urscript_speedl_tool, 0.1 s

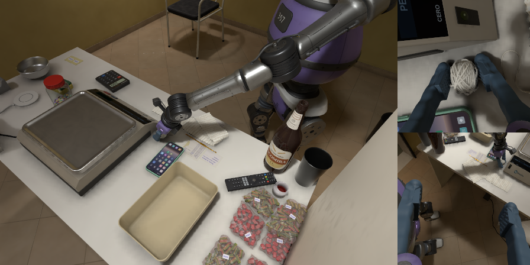R 143 234 1006, -3 66 -75, -97 17 19, 100. L -126 705 607, -39 89 24, 53 0 85, 30. Camera 1483, 2 75 66, 100 -3 0

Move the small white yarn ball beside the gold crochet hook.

speedl(in_tool([0.000, 0.000, 0.000, 0.00, 0.00, 0.00]), a=5) # right
rq_move(0) # right
speedl(in_tool([0.027, 0.000, -0.053, 0.00, 0.00, 0.00]), a=5) # left
rq_move(184) # left
